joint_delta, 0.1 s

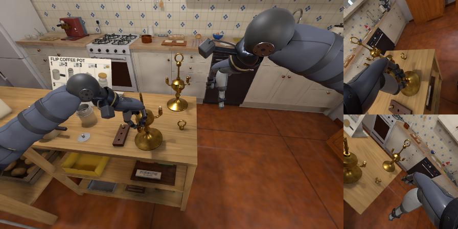R joints 105 53 -75 120 -103 94 -115, 489 -190 313, 0 0 -100, 100 0 0, 96, tips 15 -12 123, 21 106 124, 4 106 125, -13 107 122, -28 104 102. L joints 68 42 -56 112 79 -75 6, 498 84 187, 0 -2 -100, -53 85 -2, 8, tips 15 -34 124, 23 -57 125, 7 -58 125, -10 -43 56, -22 -42 51. Torso joints 682. Base. Camera 133 -9 560, 74 -8 -67, -10 -99 0

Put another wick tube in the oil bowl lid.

Rt500500500 L498500499500498502500492t502480493i498512496m499510496r500500500l501501501 B500500500
